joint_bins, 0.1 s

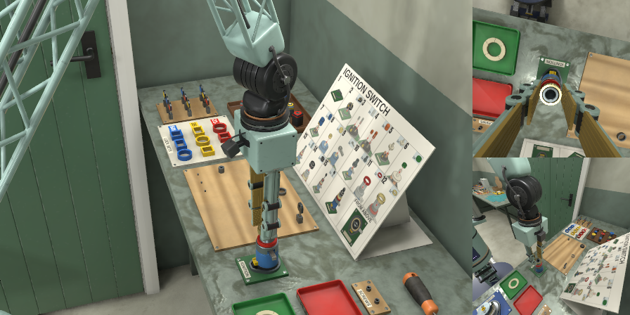R joints -26 34 124 -1 22 -158, 589 269 121, 0 0 -100, -7 100 0, 39. Torso joints 162. Base. Camera 267 -676 938, 23 80 -55, 96 -28 -2

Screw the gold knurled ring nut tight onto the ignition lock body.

128 128 128 128 128 128 48 128 128 128 128
